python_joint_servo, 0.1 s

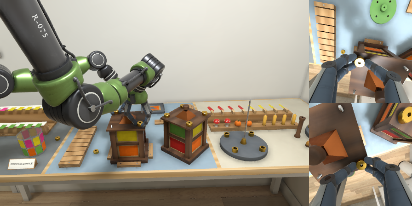R joints -10 10 85 37 -105 80, 497 -87 192, 2 -5 -100, 45 -89 5, 16, tips 0 -17 145, 12 17 146, -12 16 146. L joints -15 4 94 20 -66 146, 514 72 192, -4 4 -100, 69 -72 -6, 17, tips 0 17 145, 12 -17 147, -12 -16 146. Torso joints 844. Base. Camera -34 -633 624, 69 60 -42, 64 -77 -4
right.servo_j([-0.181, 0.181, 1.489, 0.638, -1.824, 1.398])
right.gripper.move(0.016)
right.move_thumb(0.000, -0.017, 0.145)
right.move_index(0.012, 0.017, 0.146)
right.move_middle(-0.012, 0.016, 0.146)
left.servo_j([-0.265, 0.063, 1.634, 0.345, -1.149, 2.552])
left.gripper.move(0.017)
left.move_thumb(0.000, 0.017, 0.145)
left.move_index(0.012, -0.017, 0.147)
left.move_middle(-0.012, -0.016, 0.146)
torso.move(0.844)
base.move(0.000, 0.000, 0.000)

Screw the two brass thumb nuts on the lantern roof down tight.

right.servo_j([-0.181, 0.080, 1.614, 0.615, -1.463, 1.923])
right.gripper.move(0.001)
right.move_thumb(0.000, -0.004, 0.140)
right.move_index(0.012, 0.007, 0.143)
right.move_middle(-0.012, 0.005, 0.142)
left.servo_j([-0.210, 0.137, 1.543, 0.613, -1.449, 1.917])
left.gripper.move(0.001)
left.move_thumb(0.000, 0.002, 0.138)
left.move_index(0.012, -0.003, 0.141)
left.move_middle(-0.012, -0.004, 0.141)
